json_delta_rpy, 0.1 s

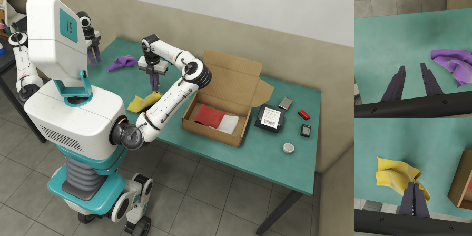R 415 -122 158, 0 0 -100, 7 -100 0, 3. L 494 296 128, 0 0 -100, 100 7 0, 39. Base. Camera -360 -579 1018, 58 25 -77, 40 -91 1

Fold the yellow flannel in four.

{"right": {"position": {"x": 0.4, "y": -6.1, "z": -5.4}, "grip": 0.00}}
